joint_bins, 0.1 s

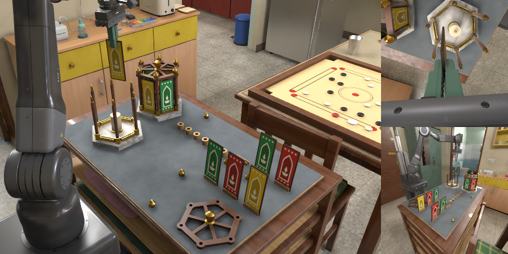R joints -45 33 59 0 88 109, 496 346 364, 1 -1 -100, -90 -44 0, 3. Torso joints 505. Base. Camera -136 -717 830, 57 61 -55, 74 -68 0

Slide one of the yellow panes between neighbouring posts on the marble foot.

128 134 125 128 124 125 0 128 128 128 128
